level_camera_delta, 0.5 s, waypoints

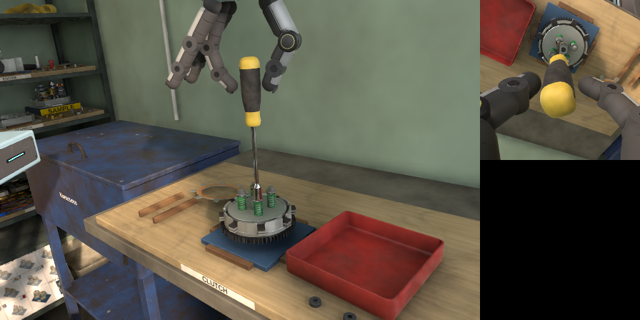R 10 64 566, 0 100 0, -94 0 34, 39, tips 0 -32 175, 30 113 167, 0 30 178, -30 113 166. Camera 371, -2 32 95, 100 7 0

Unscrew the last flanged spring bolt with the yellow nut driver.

R500500500500522500501t500500500i500511491m500500500r500511491
